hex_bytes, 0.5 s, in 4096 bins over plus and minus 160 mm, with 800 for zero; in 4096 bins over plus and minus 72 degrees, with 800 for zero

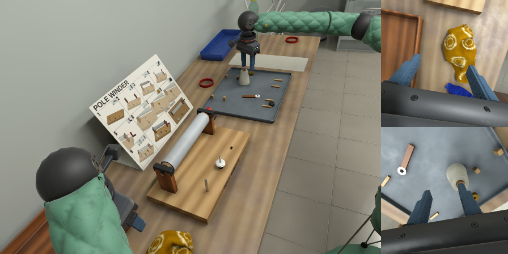R 195 614 1166, 0 100 -1, -53 1 85, 47. L -208 474 308, 2 96 28, 87 12 -47, 82. Base. Camera 732, -9 63 77, 99 13 0

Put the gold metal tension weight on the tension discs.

40FB3C9BF7FC7F97FF9A4800800800800800800415800800800
